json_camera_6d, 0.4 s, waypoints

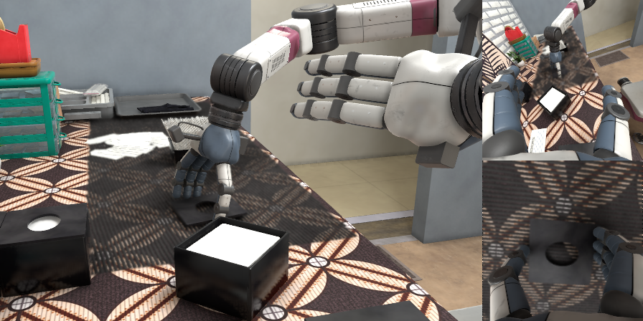R -71 75 914, -27 94 19, -53 -31 79, 105, tips 0 -65 145, 23 56 147, 0 58 147, -23 60 146. L 135 -47 516, -31 -1 95, 90 33 29, 126, tips 0 76 145, 23 -74 147, 0 -74 147, -23 -74 147. Camera 1196, 0 -95 -31
{"right": {"position": [-0.071, 0.075, 0.914], "rotation": [-0.806, -0.116, -0.580, -0.525, -0.311, 0.792], "gripper": 0.105, "thumb": [0.000, -0.065, 0.145], "index": [0.023, 0.056, 0.147], "middle": [0.000, 0.058, 0.147], "ring": [-0.023, 0.060, 0.146]}, "left": {"position": [0.135, -0.047, 0.516], "rotation": [0.312, -0.946, 0.092, 0.899, 0.325, 0.292], "gripper": 0.126, "thumb": [0.000, 0.076, 0.145], "index": [0.023, -0.074, 0.147], "middle": [0.000, -0.074, 0.147], "ring": [-0.023, -0.074, 0.147]}}

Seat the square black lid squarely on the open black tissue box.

{"right": {"position": [-0.068, 0.034, 0.894], "rotation": [-0.771, -0.164, -0.616, -0.551, -0.314, 0.773], "gripper": 0.087, "thumb": [0.000, -0.058, 0.146], "index": [0.023, 0.054, 0.147], "middle": [0.000, 0.055, 0.147], "ring": [-0.023, 0.053, 0.147]}, "left": {"position": [0.135, -0.047, 0.516], "rotation": [0.312, -0.946, 0.093, 0.899, 0.325, 0.292], "gripper": 0.126, "thumb": [0.000, 0.076, 0.145], "index": [0.023, -0.074, 0.147], "middle": [0.000, -0.074, 0.147], "ring": [-0.023, -0.074, 0.147]}}
